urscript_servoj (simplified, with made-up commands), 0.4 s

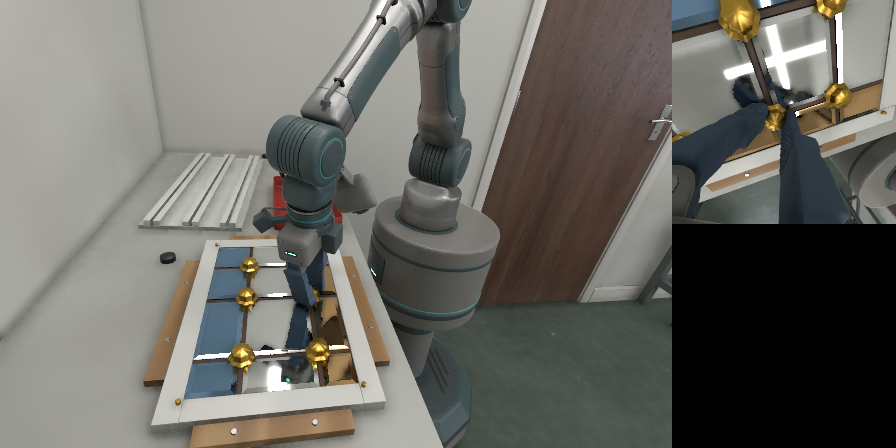R joints -46 28 102 -3 60 -101, 379 346 33, -10 -17 -98, -51 -84 19, 22. Torso joints 44. Base. Camera 440 808 405, -17 -86 -48, -99 15 8
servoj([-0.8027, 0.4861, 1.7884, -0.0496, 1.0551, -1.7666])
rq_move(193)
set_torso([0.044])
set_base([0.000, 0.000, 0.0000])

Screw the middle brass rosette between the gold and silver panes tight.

servoj([-0.7389, 0.4741, 1.8131, 0.1370, 1.0136, -1.0491])
rq_move(254)
